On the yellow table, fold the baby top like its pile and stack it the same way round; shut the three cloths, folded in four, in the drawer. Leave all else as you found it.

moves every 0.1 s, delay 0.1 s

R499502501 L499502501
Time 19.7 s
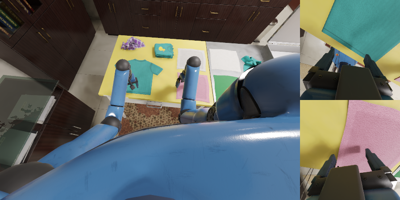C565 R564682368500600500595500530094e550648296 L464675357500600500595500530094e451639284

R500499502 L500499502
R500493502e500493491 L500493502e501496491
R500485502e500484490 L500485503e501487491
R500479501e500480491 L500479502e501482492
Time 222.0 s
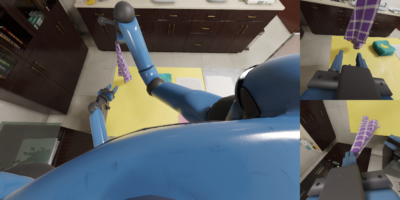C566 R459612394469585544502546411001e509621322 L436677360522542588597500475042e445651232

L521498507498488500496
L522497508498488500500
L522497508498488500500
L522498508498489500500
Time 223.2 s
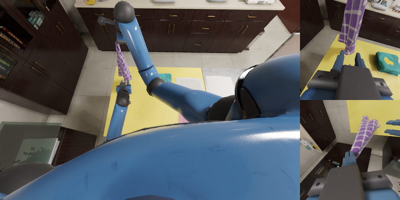C566 R459612394469585544502546411001e509621322 L455674367490547588599501511035e446651237

hold
L500502503
L500504506500499499500
L500505508
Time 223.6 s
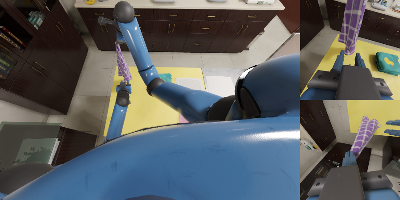C566 R459612394469585544502546411001e509621322 L455674368490547588599501511035e446651237

L499506510
L499506512
L499507512
L499507512
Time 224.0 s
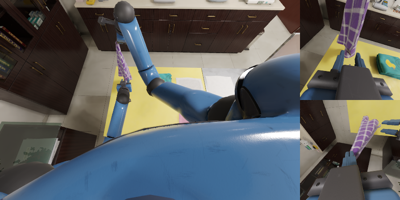C566 R459612394469585544502546411001e509621322 L455676372490547588599500512035e446651242

L499508512500500500496
L499507512
L499506511500500500495
L499505508
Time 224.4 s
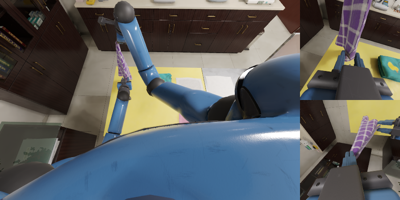C566 R459612394469585544502546411001e509621322 L454679378490547588599500512030e447650247

L500504506
hold
hold
hold
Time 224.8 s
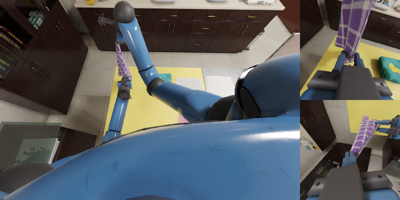C566 R459612394469585544502546411001e509621322 L454680380490547588599500512030e448650250

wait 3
L500502500500500500470
hold
L500501500
hold
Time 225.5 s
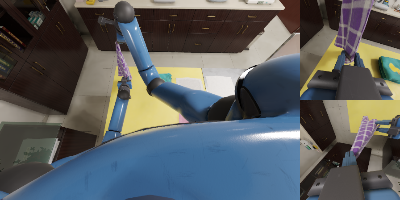C566 R459612394469585544502546411001e509621322 L454681380490547588599500512030e448650249

hold
hold
hold
hold
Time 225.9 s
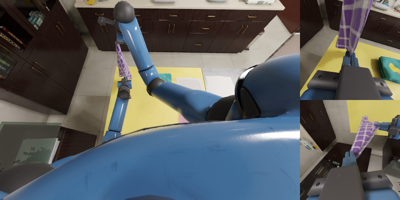C566 R459612394469585544502546411001e509621322 L454680380490547588599500512006e448650250

hold
hold
hold
hold
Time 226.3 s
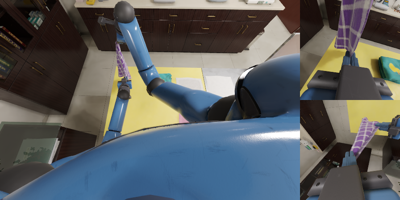C566 R459612394469585544502546411001e509621322 L454680380490547588599500512006e448650250

hold
hold
hold
hold
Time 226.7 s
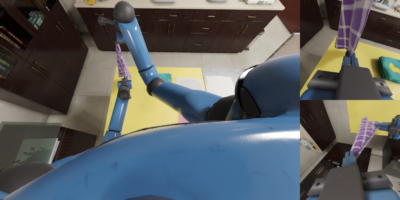C566 R459612394469585544502546411001e509621322 L454680380490547588599500512006e448650250

hold
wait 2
L500501500500500500510
hold
hold
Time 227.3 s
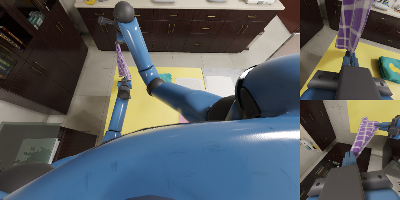C566 R459612394469585544502546411001e509621322 L454680380490547588599500512006e448650250

hold
hold
L500500498
L500499496
